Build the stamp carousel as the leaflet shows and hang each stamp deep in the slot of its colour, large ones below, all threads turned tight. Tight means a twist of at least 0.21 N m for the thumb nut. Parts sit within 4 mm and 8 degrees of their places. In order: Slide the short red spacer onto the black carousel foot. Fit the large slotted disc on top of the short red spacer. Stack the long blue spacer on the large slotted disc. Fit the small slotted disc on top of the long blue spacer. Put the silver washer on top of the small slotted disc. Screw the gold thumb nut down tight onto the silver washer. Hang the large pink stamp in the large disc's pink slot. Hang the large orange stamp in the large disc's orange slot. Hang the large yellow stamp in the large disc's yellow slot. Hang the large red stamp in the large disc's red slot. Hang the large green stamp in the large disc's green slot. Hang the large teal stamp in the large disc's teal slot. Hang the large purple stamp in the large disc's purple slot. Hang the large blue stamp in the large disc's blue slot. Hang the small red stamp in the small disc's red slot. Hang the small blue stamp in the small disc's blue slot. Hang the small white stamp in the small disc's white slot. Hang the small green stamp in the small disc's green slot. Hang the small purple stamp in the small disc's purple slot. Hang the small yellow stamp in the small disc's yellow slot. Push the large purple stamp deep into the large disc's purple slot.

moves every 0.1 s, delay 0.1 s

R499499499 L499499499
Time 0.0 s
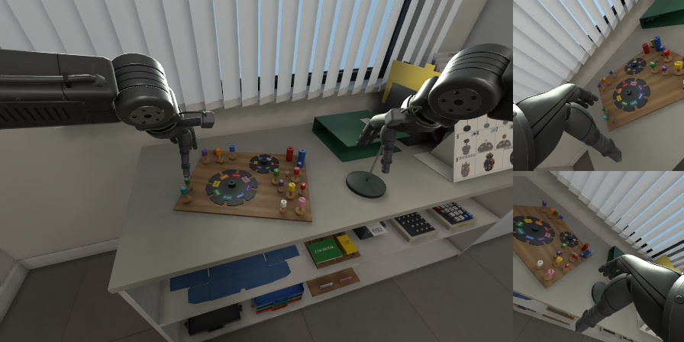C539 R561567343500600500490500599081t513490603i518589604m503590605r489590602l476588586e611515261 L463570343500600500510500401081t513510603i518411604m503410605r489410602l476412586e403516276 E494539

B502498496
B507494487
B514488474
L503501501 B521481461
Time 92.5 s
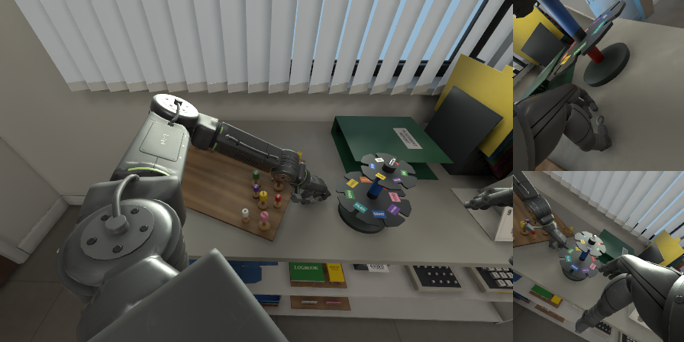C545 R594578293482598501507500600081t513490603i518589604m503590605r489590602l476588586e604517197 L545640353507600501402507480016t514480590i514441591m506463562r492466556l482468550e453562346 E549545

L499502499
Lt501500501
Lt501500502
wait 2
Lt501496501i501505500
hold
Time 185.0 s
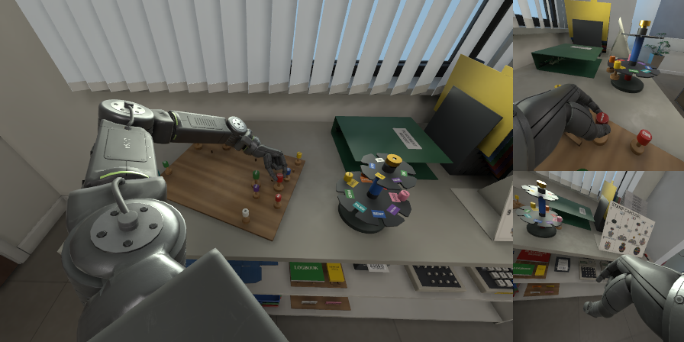C545 R618589233478596515556500583026t513513604i513566606m505537562r492534556l482533550e590554136 L517623366531571437410500456009t513476605i513446605m505463561r492466554l482467549e433561340 E549545

Lm500500497r500500498l500500498
L500497498r500500498
L501483494500498500500
L506467490500497500500m500500498r500499498l500499498
L518454488500494500500
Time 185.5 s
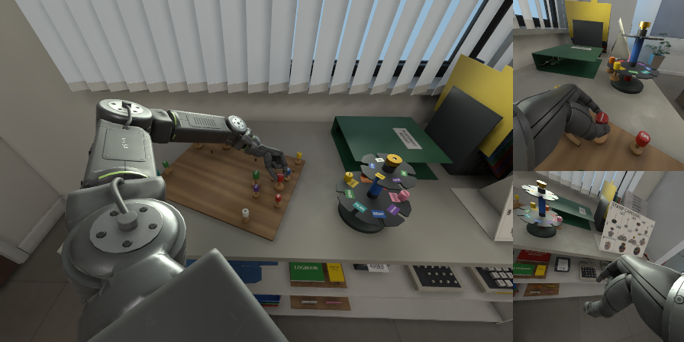C545 R618589233478596515556500583026t513513604i513566606m505537562r492534556l482533550e590554136 L517621365532571437411500455008t512475605i513446606m505463557r492466551l482467546e432561339 E549545

L532450491500492500500
L546454499500491499500
L555460508500490499500e527493515
L561467515500491499500e539493519
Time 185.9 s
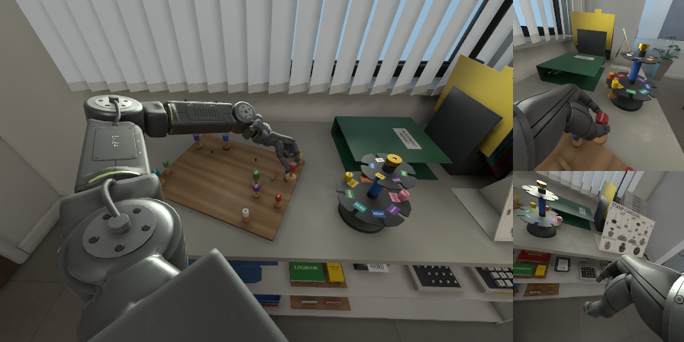C545 R618589233478596515556500583026t513513604i513566606m505537562r492534556l482533550e591554137 L528607364537571440415500448008t512475605i513446606m505463556r492465550l482466545e431558339 E549545

L564473518500491499500e547492520
L566478518500492500500e554493519
L568482516500493500500e559493517
L570486513501493500500e563494514
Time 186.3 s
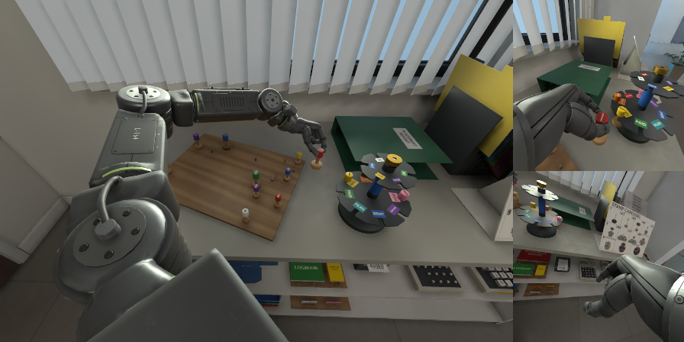C545 R618589233478597515556500583026t513513604i513566606m505537562r492534556l482533550e590554136 L547599369542570443420499441008t512475605i513446606m505463556r492465550l482466545e444556344 E549545

L572490510501494499500e565496510
L573494506501494499500e568496505
L573497502501495499500
L573501499501495500500
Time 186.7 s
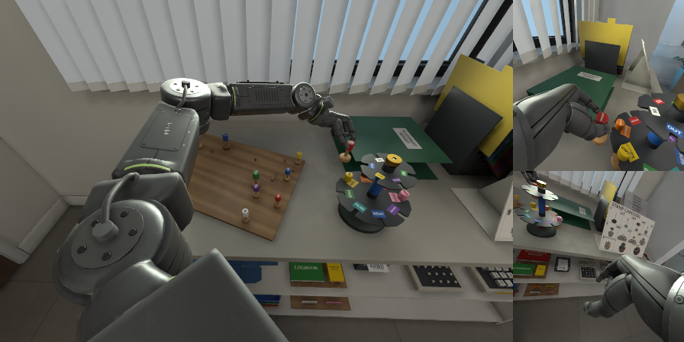C545 R618589233478597515556500583026t513513604i513566606m505537562r492534556l482533550e590554136 L569596373545570445423499436008t512475605i513446606m505463556r492465550l482466545e463555348 E549545

L573504496
L572509492501497500500
L569515488
L556527480501503499500
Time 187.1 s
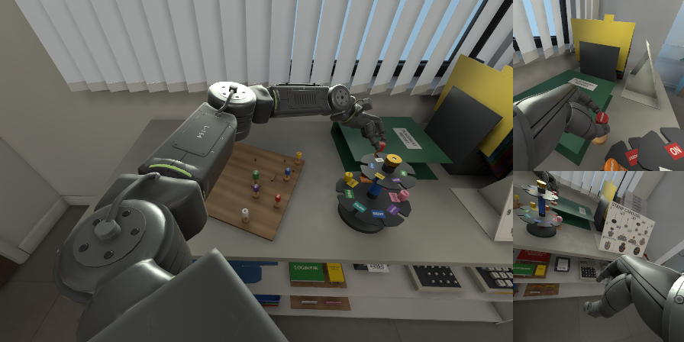C545 R618589233478597515556500583026t513513604i513566606m505537562r492534556l482533550e590554136 L592597372547571447425499434008t512475605i513446606m505463556r492465550l482466545e485556346 E549545

L540537474501507499500
L517540472500509500500
L499536476500509500500
L490526483500508500500e495513499
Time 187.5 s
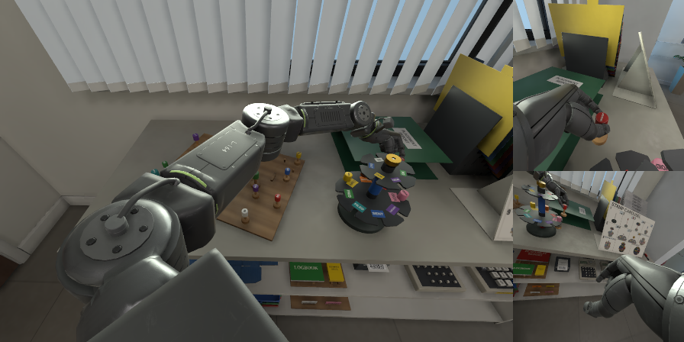C545 R618589233478596515556500583026t513513604i513566606m505537562r492534556l482533550e589553136 L604607365543571444421500439008t512475605i513446606m505463556r492465550l482466545e501564340 E549545

L488516489
L492509493
L495504496500502500500
hold
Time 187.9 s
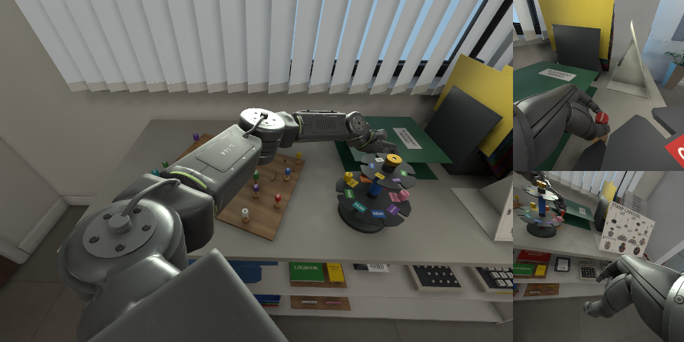C545 R618589233478596515556500583026t513513604i513566606m505537562r492534556l482533550e590553136 L601613361540571442418500443008t512475605i513446606m505463556r492465550l482466545e499567340 E549545

hold
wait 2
L499499500
L498499499
L493499494
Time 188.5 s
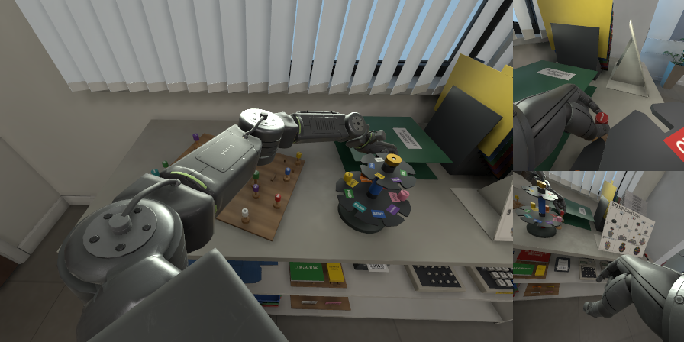C545 R618589233478596515556500583026t513513604i513566606m505537562r492534556l482533550e590553136 L601613361539571441417500444008t512475605i513446606m505463556r492465550l482466545e499567341 E549545

L486498489499500500500
L482498486t502492498
L482499485
L485501488
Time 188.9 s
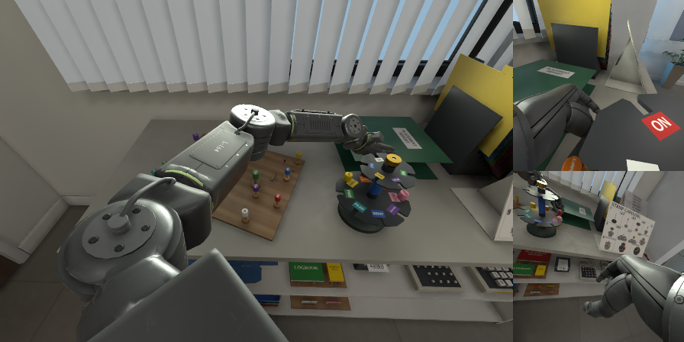C545 R618589233478596515556500583026t513513604i513566606m505537562r492534556l482533550e590553136 L597613358539571441417499444008t513475605i513446606m505463556r492465550l482466545e494566343 E549545

L490502492
L494502495
hold
L498501499
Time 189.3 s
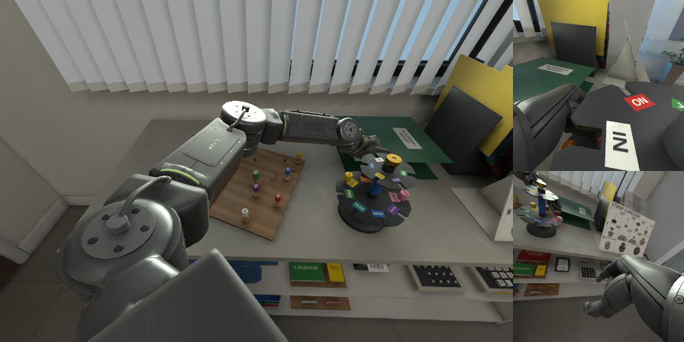C545 R618589233478596515556500583026t513513604i513566606m505537562r492534556l482533550e590553136 L595614356539570441417499444008t513475605i513446606m505463556r492465550l482466545e490565344 E549545

hold
hold
hold
hold
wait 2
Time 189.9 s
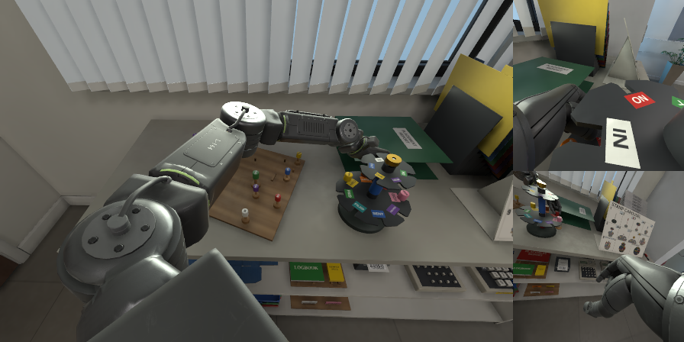C545 R618589233478596515556500583026t513513604i513566606m505537562r492534556l482533550e590553136 L595614356539570441417499444008t513475605i513446606m505463556r492465550l482466545e490565344 E549545

L498499500
hold
hold
L498499499t500496499i501504499
L498498499t500501500i500501500
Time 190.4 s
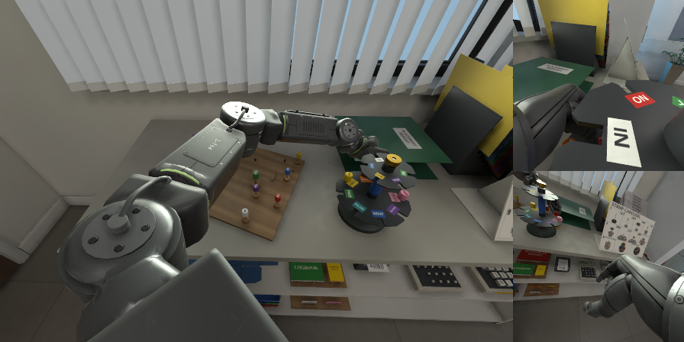C545 R618589233478596515556500583026t513513604i513566606m505537562r492534556l482533550e590553136 L594614356539570441417499444008t513475605i513446606m505463556r492465550l482466545e489565344 E549545

Li500499500
Lt501502500i500498500
L499497500t501502500i500498500
L498496501t500503500i500497500
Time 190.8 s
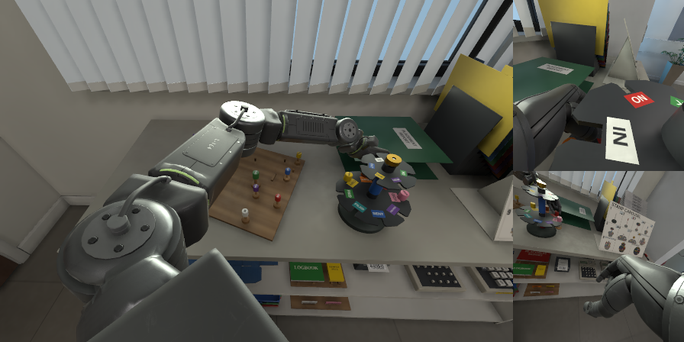C545 R618589233478596515556500583026t513513604i513566606m505537562r492534556l482533550e590553136 L594614356539570441417499444011t513477605i513444606m505463556r492465550l482466545e489565345 E549545

L494490507500500501500t500508500i500493500m500500502r500500502l500500501
L487483514501499501500t499509500i500491500m500500504r500502503l500502502
L474478520503497503500m500500505l500501503
L461477522505495505500m500500504r500501503l501501503e466470509
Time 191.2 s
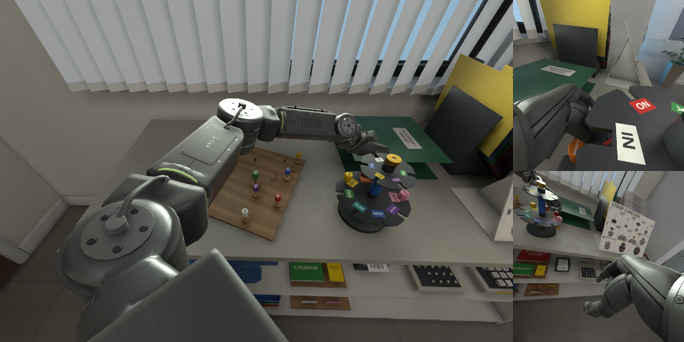C545 R618589233478596515556500583026t513513604i513566606m505537562r492534556l482533550e590553136 L592611358539571441417499444023t513485605i513436606m505463559r492466552l482467546e488564345 E549545

L447482519507494506500r500499503
L438490513507493507500r500500501
L433498508507492508500m500500501r500500501l500500501
L431503505507492508500l500500501
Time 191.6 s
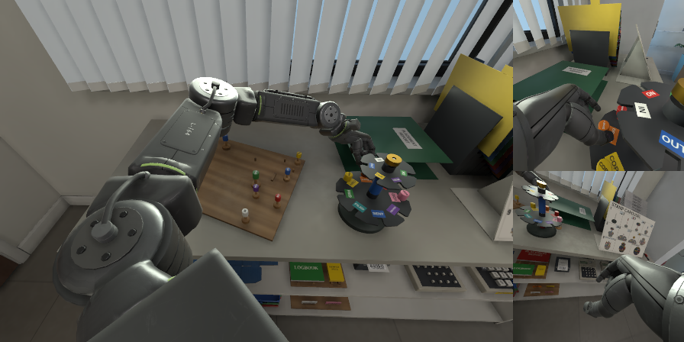C545 R618589233478596515556500583026t513513604i513566606m505537562r492534556l482533550e590553136 L577606364538577449422498438026t513487605i513434606m505463562r492466555l483467549e476555348 E549545

L430505503507493508500
L430506502507493508500e438493492
L430506501507493508500e438502489
L430506501508493508500e436511485
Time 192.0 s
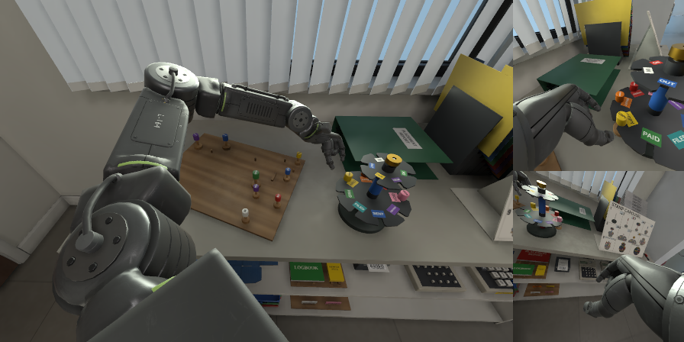C545 R618589233478596515556500583026t513513604i513566606m505537562r492534556l482533550e590553136 L556608366536584459427497431026t513487605i513434606m505463562r492467555l482467550e457548347 E549545

L431506502508493508500e437514481
L431506503508493508500
L431506503508492508500
L430506503508492508500
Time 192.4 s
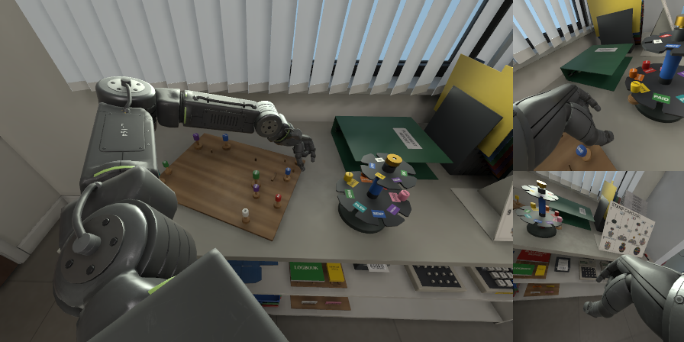C545 R618589233478596515556500583026t513513604i513566606m505537562r492534556l482533550e590554136 L535610367532590469433498426026t513487605i513434606m505463562r492467555l482467550e438551342 E549545

L430507502508492508500
L432507502507493508500
L438507502506493508500
L446507502505494507500
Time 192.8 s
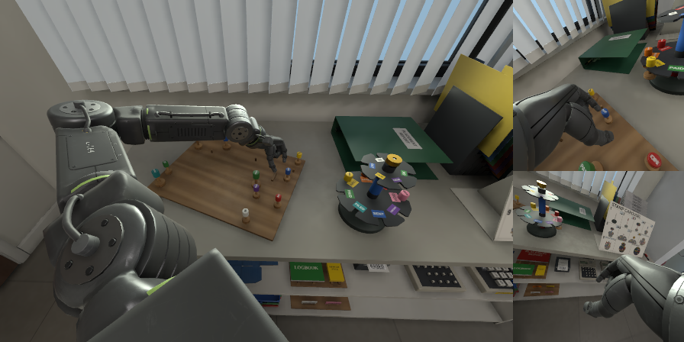C545 R618589233478596515556500583026t513513604i513566606m505537562r492534556l482533550e591554136 L514612368527594479440499420026t513487605i513434606m505463562r492467555l482467550e421557332 E549545

L457507502505495506500
L468506501
L479505501503498503500
L487504500
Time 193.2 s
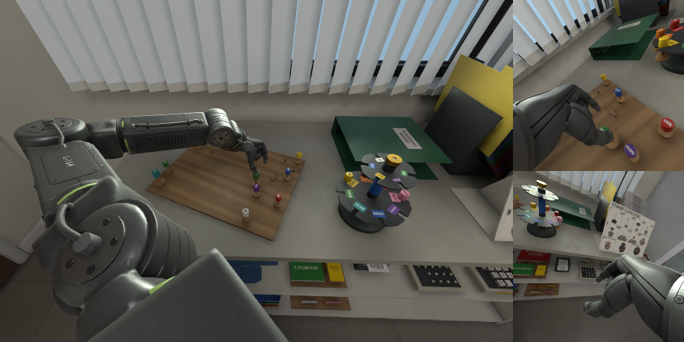C545 R618589233478596515556500583026t513513604i513566606m505537562r492534556l482533550e591554137 L501614369523596485444500417026t513487605i513434606m505463562r492467555l482467550e412561323 E549545

hold
hold
hold
hold
L499512499t500496500i500504500
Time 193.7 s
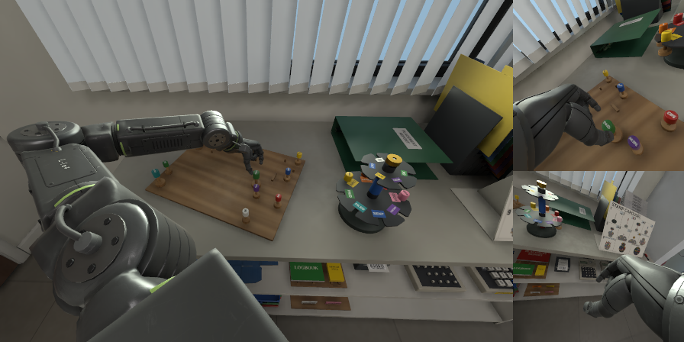C545 R618589233478596515556500583026t513513604i513566606m505537562r492534556l482533550e591554137 L498615369522597486445500417026t513487605i513434606m505463562r492467555l482467550e410562321 E549545

L499523499t500494500i500506500
L499525500i500506499e504502504
L499519499t500494499i500507499
Lt500494500i500506500
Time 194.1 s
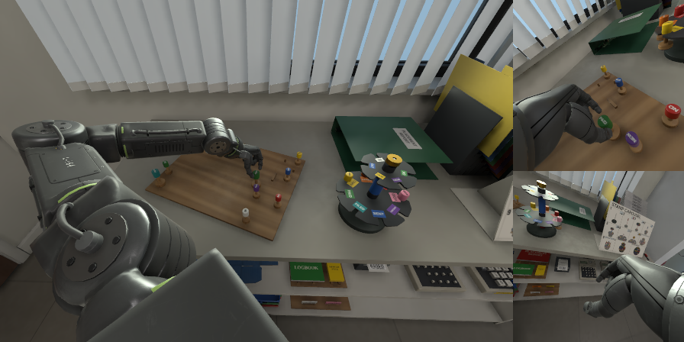C545 R618589233478596515556500583026t513513604i513566606m505537562r492534556l482533550e591554137 L498621369521597486445500417018t513482605i513440605m505463562r492467555l482467550e411562322 E549545

L498504499
Lt500496500i500504500
Lt500495500i500506500
Lt500494500i500501500
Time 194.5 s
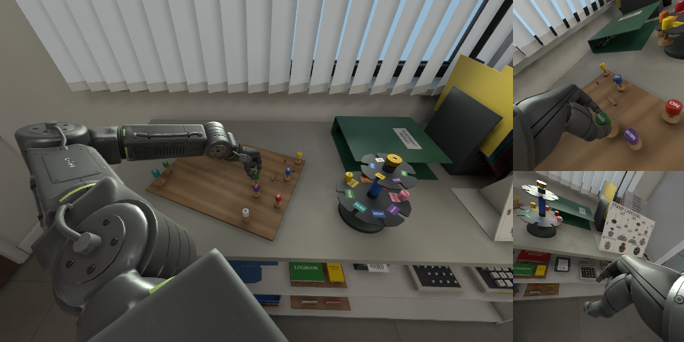C545 R618589233478596515556500583026t513513604i513566606m505537562r492534556l482533550e591554137 L498623369522597486445500417010t513477605i513445606m505463562r492467555l482467550e411562322 E549545

Lt500495499i500505499
Lt500494498i501507498m500500497r500500498l500500498
hold
Lt500492498i501510498r500500497
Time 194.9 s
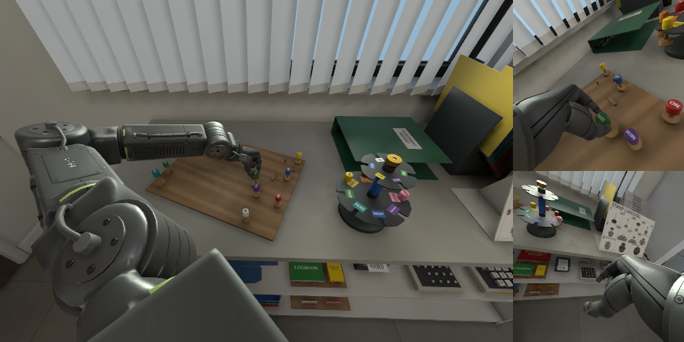C545 R618589233478596515556500583026t513513604i513566606m505537562r492534556l482533550e591554137 L498623369522597486445500417009t513476605i513445606m506463561r492467554l482467549e411562322 E549545

Lm500500497l501500498
Lt500491498r500500498
hold
L504493497m500500498r500499498l500499499
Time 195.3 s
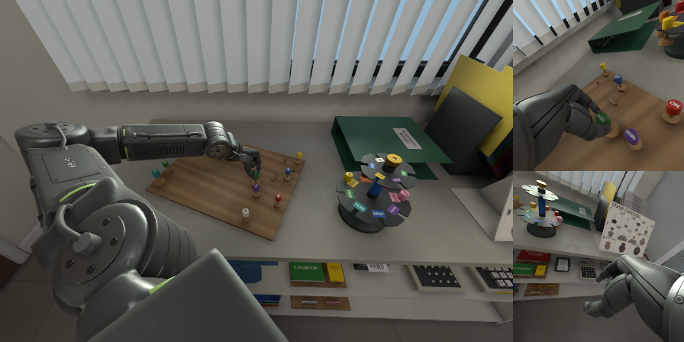C545 R618589233478596515556500583026t513513604i513566606m505537562r492534556l482533550e591554137 L498623369522597486445500417009t512476605i513446606m506463558r492467552l483467547e411562322 E549545

L513482494
L527476487
L543478480
L555484474
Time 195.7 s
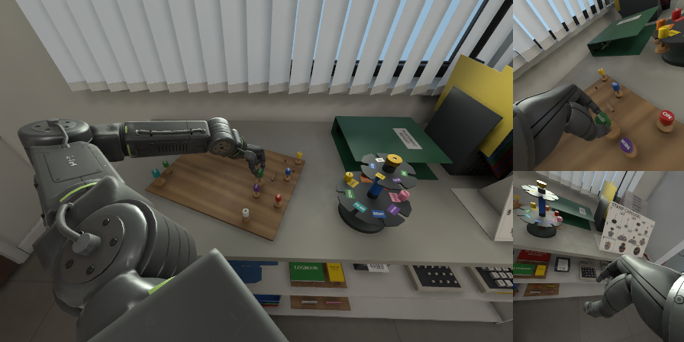C545 R619589233478597515556500583026t513513604i513566606m505537562r492534556l482533550e591554137 L503618367522597486445500417009t512476605i513446606m506463556r492466550l482466546e412562324 E549545

L562489471
L565491469
L566492469
L567493468
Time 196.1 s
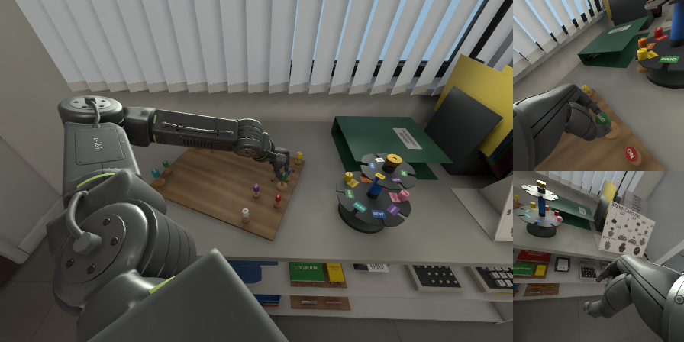C545 R618589233478597515556500583026t513513604i513566606m505537562r492534556l482533550e591554137 L522615359521597486445500417009t512476605i513446606m506463556r492466550l482466546e424557334 E549545

L567493468
L562494470
L553495475
L541497481
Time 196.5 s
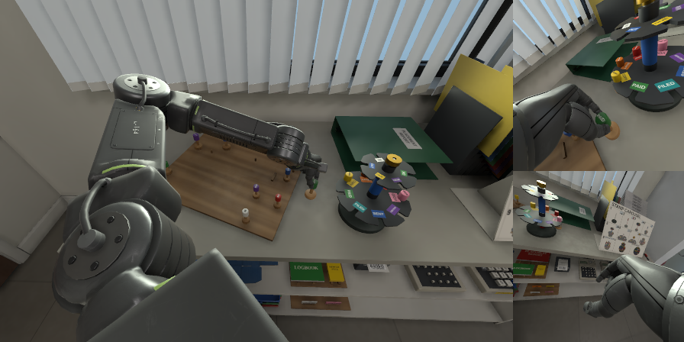C545 R618589233478597515556500583026t513513604i513566606m505537562r492534556l482533550e590554136 L542613350521597486445500417009t512476605i513446606m506463556r492466550l482466546e444551344 E549545

L528499487
L516500492
L508500496
hold
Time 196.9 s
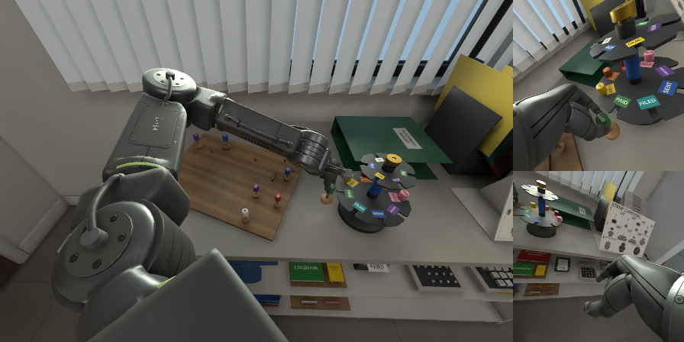C545 R618589233478596515556500583026t513513604i513566606m505537562r492534556l482533550e590554136 L551613346521597486445500417009t512476605i513446606m506463556r492466550l482466546e456550347 E549545

hold
hold
hold
L507499499500500499500
L515499498
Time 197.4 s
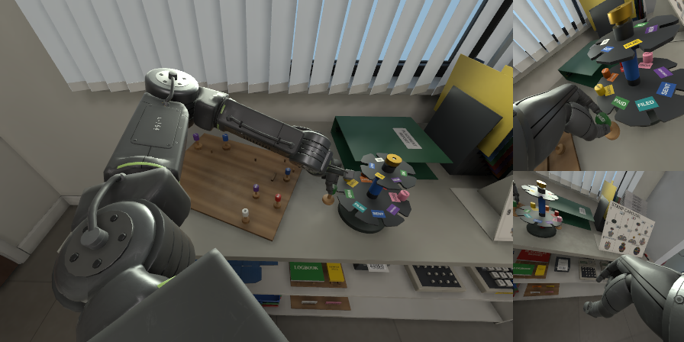C545 R618589233478596515556500583026t513513604i513566606m505537562r492534556l482533550e590554136 L552613346521597486445500417009t512476605i513446606m506463556r492466550l482466546e457550348 E549545

L521500498e524496502
L521500498501500499500
L516501498
L510502498
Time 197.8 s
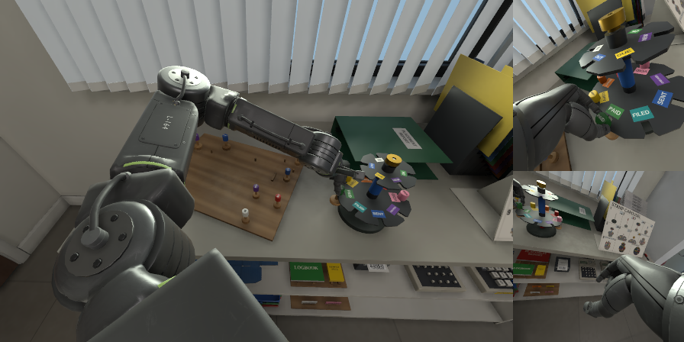C545 R618589233478596515556500583026t513513604i513566606m505537562r492534556l482533550e590554136 L558613345522596486445501417009t512476605i513446606m506463556r492466550l482466546e463549348 E549545

L505502499
hold
L500501500t502491498r499499499l500499499
hold
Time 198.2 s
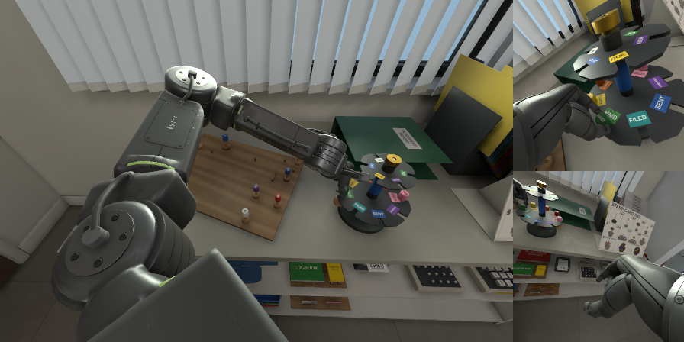C545 R618589233478596515556500583026t513513604i513566606m505537562r492534556l482533550e590554136 L560614345523596486445501417009t512476605i513446606m506463556r492466550l482466546e466550348 E549545

hold
hold
Lt500496499i501504499
L499499499t499500500i500501500
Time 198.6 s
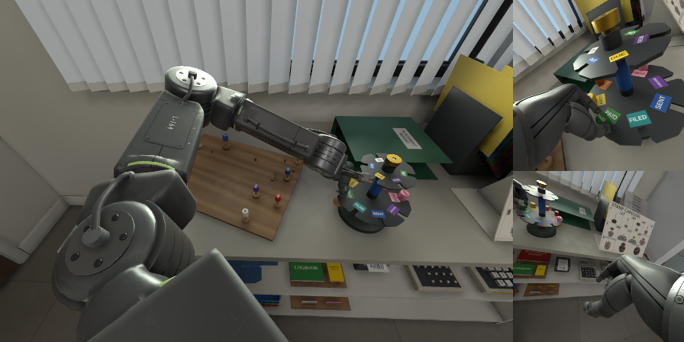C545 R618589233478596515556500583026t513513604i513566606m505537562r492534556l482533550e590554136 L560614345523596487445501417009t513476605i513446606m506463556r491465549l482465545e466550348 E549545

L499498499t500501500i500499500
Lt500502500i500498500
L499497500t500502500i499498500
L498496501t500503500i499497500
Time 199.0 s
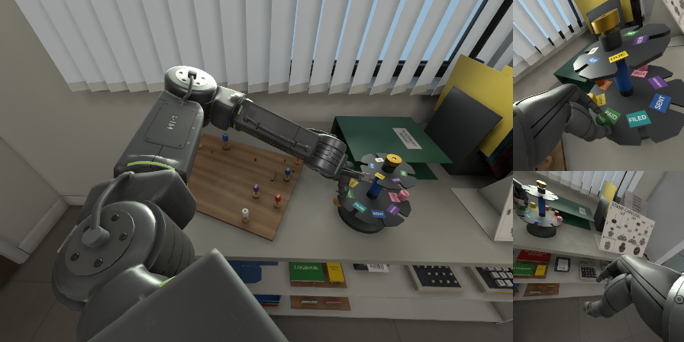C545 R618589233478596515556500583026t513513604i513566606m505537562r492534556l482533550e590554136 L560614345523596487445501417012t513478605i513444606m506463556r491465549l482465545e466550348 E549545

L489491505499500499500t500507499i500492499m500500502r500500502l500501502
L477487510t500509499i500490499m500501504r500501504l500501503
L458488513499500498500m500500504
L442492514498500498500t500503500i500496500m500500504r500501504
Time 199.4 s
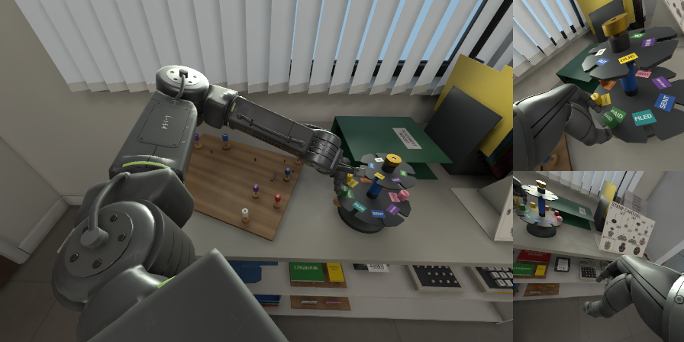C545 R618589233478596515556500583026t513513604i513566606m505537562r492534556l482533550e590554136 L556611347523596486445501417023t513485604i512436605m506464559r491466552l482466547e462549348 E549545

L432496514r500500502l500500501
L427499513498500498500r500500502l500500501
L425501512
L425502512498500498500i500501500
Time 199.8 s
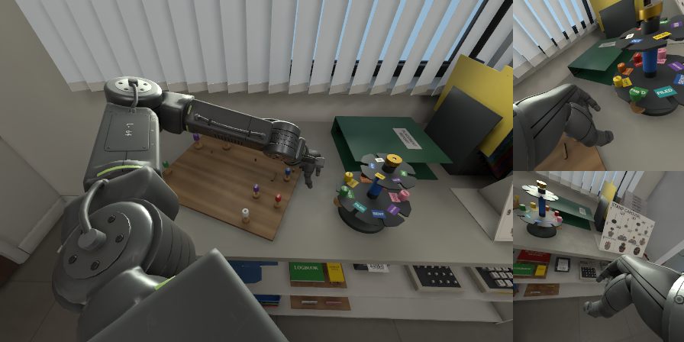C545 R618589233478596515556500583026t513513604i513566606m505537562r492534556l482533550e590554136 L536610351526595484445501416026t512487604i512434606m506463562r491466555l481466548e441552343 E549545

L425502512l501500501
L424502512498500498500e434523444
L424503511e441524440
L424503511l500501501e447522437
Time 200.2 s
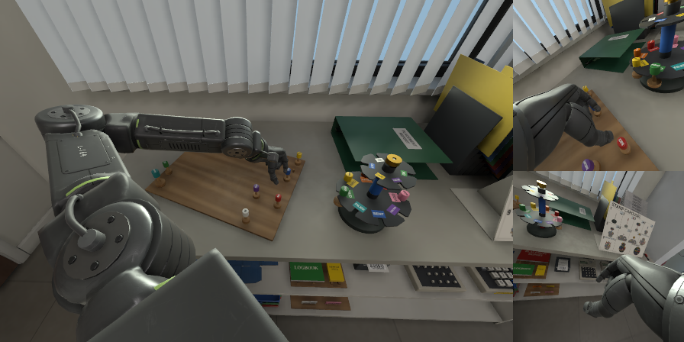C545 R618589233478596515556500583026t513513604i513566606m505537562r492534556l482533550e590554136 L513610355527595483445501416025t512487604i512435606m506463562r491466556l482466549e417558329 E549545

L425503511499500498500e456516438
L425503512498500498500e464511441
L425502512e471510444
L424502513498500498500e477509448
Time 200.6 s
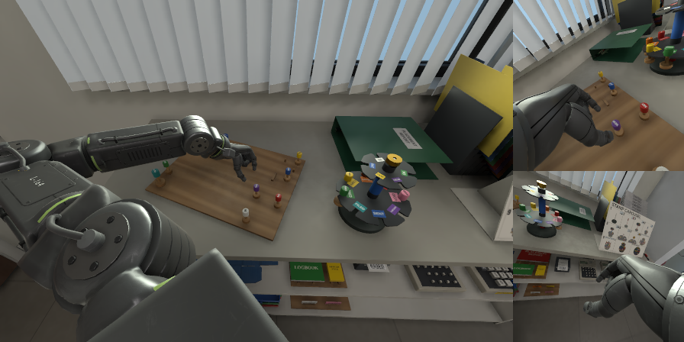C545 R619589233478596515556500583026t513513604i513566606m505537562r492534556l482533550e591554137 L491611359529594481445501416025t512487604i512435606m506463562r491466556l482467550e402564310 E549545

L424502512e483509454
L424502512499500498500e487511458
L425502512e492511467
L425502512499501498500e495512473
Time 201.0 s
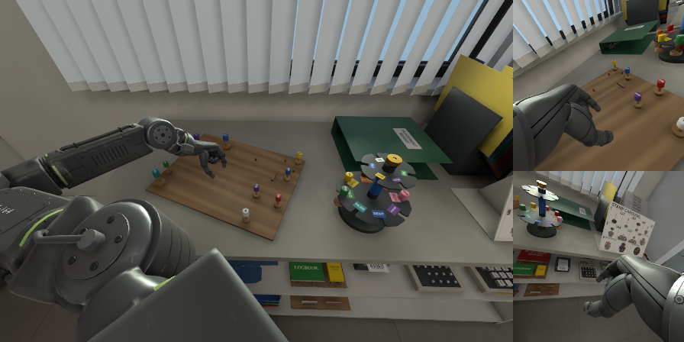C545 R619589233478596515556500583026t513513604i513566606m505537562r492534556l482533550e591554137 L467612363531593480445500416025t512487604i512435606m506463562r491466556l482467550e396567295 E549545

L425502512e497511479
L425503512498500498500e499510486
L425503512e501510495
L426504512498500499500
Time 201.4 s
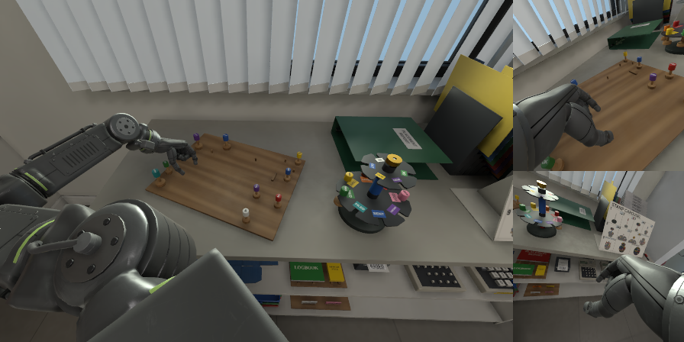C545 R619589233478596515556500583026t513513604i513566606m505537562r492534556l482533550e591554137 L444613367534592479445501416025t512487604i512435606m506463562r491466556l482467550e395571287 E549545

L433504510
L443504509499500499500e500492509
L455504507e500490510
L466504505499500500500e499485511
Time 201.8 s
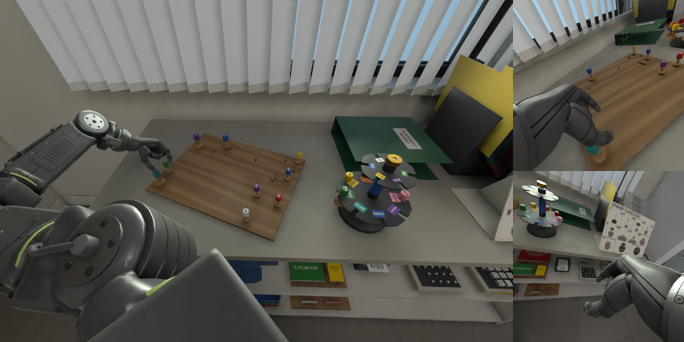C545 R619589233478596515556500583026t513513604i513566606m505537562r492534556l482533550e591554137 L424614370535591477445501416025t512487604i512435606m506463562r491466556l482467550e395572288 E549545

L478503503e500489507
L486503502e499489506
hold
hold
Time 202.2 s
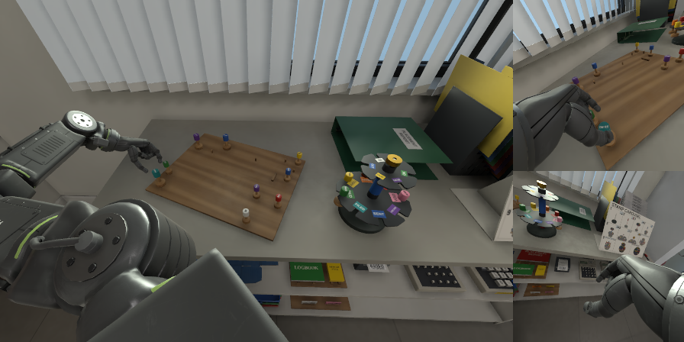C545 R619589233478597515556500583026t513513604i513566606m505537562r492534556l482533550e591553137 L417615371536590476445500417025t512487604i512435606m506463562r491466556l482467550e395569290 E549545

hold
L500499500
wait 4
L501500499
hold
hold
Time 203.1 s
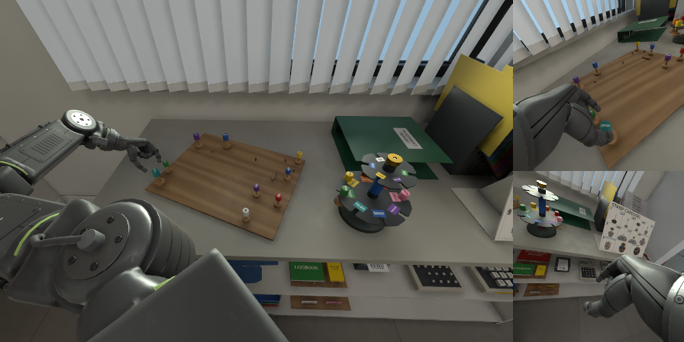C545 R619589233478597515556500583026t513513604i513566606m505537562r492534556l482533550e591554137 L417615371535591477445500417025t512487604i512435606m506463562r491466556l482467550e395567291 E549545

hold
L501512500t500497500i500504500
L501522500t500495500i500506500
L501524500t500495500i500506500
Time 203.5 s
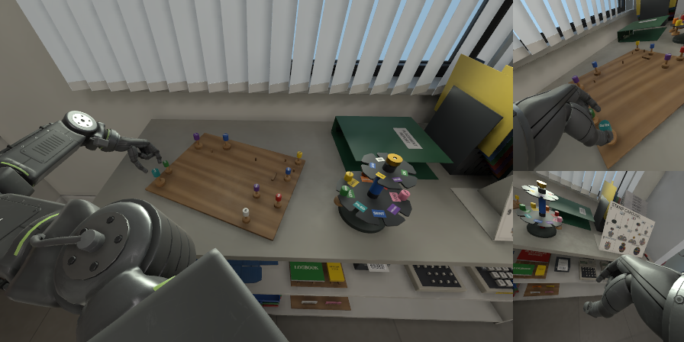C545 R619589233478596515556500583026t513513604i513566606m505537562r492534556l482533550e591554137 L417618371535591476445500417022t513485604i512438606m506463562r491466556l482467550e395568291 E549545

L500518500t500496500i500506500
L500510500t500496500i500506500
Lt500496500i501506500
Lt500496500i501507500
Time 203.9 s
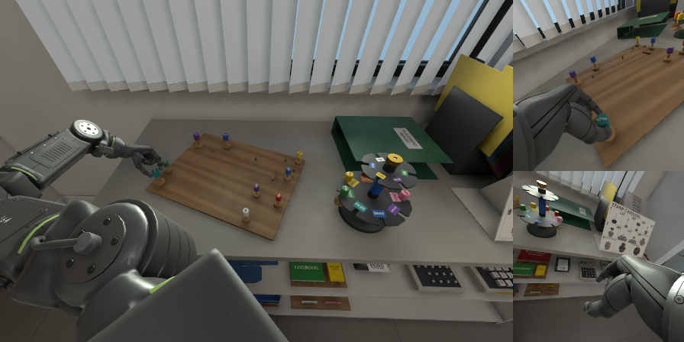C545 R619589233478597515556500583026t513513604i513566606m505537562r492534556l482533550e591554137 L417622371535591476445500417014t513480605i512444606m506463562r491466556l482467550e396570292 E549545

L500500499t500495500i501506500
Lt500498500i500503500
Lt500496499i500505498r500500499l501500499
Lt500494498i501507497m500500498r500500497l501500498
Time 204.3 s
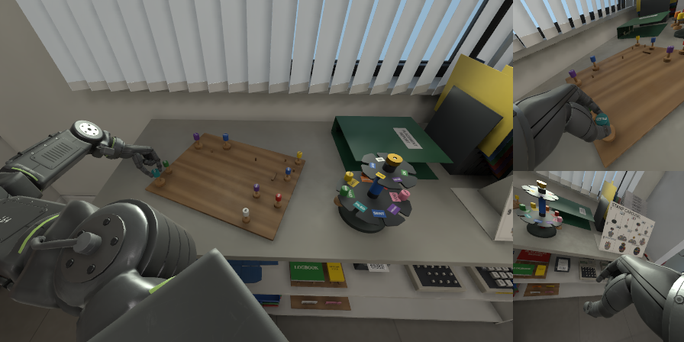C545 R619589233478596515556500583026t513513604i513566606m505537562r492534556l482533550e591554137 L417622371535591477445500417010t513478605i513447606m506463562r491466556l482467550e396570292 E549545

Lt500492498i501508497m500500497
Li501508498l500500498
Lm500500497r500500498l500500498
L501498500r500500498
L509489500500499500500
